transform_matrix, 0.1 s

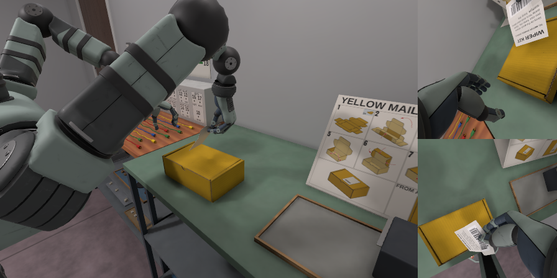R 516 -59 1056, -22 67 -71, 22 -67 -71, 0, tips 13 36 105, 18 45 105, 4 44 105, -11 39 102. L 487 169 1016, 0 0 -100, -95 31 0, 54, tips 12 -6 105, 17 -72 105, 3 -72 105, -11 -73 102. Base. Camera 71 -545 1317, 60 69 -41, 73 -68 -6
right matrix: 0.949 0.221 -0.223 0.516 0.314 -0.672 0.671 -0.059 -0.002 -0.707 -0.708 1.056; gripper: 0.000; thumb: 0.013 0.036 0.105; index: 0.018 0.045 0.105; middle: 0.004 0.044 0.105; ring: -0.011 0.039 0.102
left matrix: -0.307 -0.952 -0.004 0.487 -0.952 0.307 0.002 0.169 -0.001 0.004 -1.000 1.016; gripper: 0.054; thumb: 0.012 -0.006 0.105; index: 0.017 -0.072 0.105; middle: 0.003 -0.072 0.105; ring: -0.011 -0.073 0.102
base: 0.000 0.000 0.000

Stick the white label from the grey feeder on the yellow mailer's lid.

right matrix: 0.989 0.099 -0.105 0.514 0.145 -0.701 0.698 -0.030 -0.004 -0.706 -0.708 1.054; thumb: 0.014 0.052 0.098; index: 0.017 0.037 0.102; middle: 0.004 0.038 0.103
left matrix: -0.307 -0.952 -0.003 0.487 -0.952 0.307 0.003 0.169 -0.002 0.004 -1.000 1.016; gripper: 0.053
